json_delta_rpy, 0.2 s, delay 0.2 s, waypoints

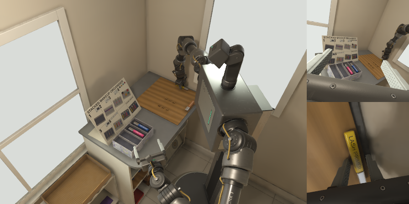R 57 -752 28, -21 -21 -96, -68 -68 29, 36. L 434 114 426, 18 -98 -7, -98 -19 8, 110. Base. Camera 479 778 1381, -8 -71 -70, -99 11 0

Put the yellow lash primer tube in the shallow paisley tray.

{"right": {"rotation": {"roll": -0.1, "pitch": -0.1, "yaw": 0.0}, "grip": 0.08}, "left": {"position": {"x": -0.1, "y": 0.0, "z": 0.4}}, "base": {"forward": 0.0, "left": -0.1, "turn_left": 0.0}}
